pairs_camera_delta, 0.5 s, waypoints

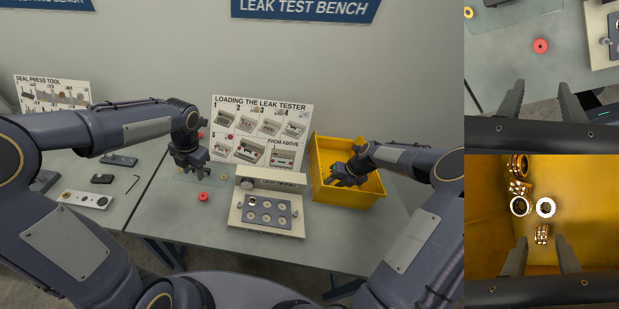R 397 119 772, -17 54 83, 96 30 1, 35. L -122 59 619, 0 68 74, 86 37 -34, 44. Base. Camera 702, 0 -68 -73

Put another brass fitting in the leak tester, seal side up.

R: position x=-5 y=+15 z=+21 rotation rx=+0.1 ry=+0.0 rz=+0.0 | L: position x=+0 y=+0 z=+0
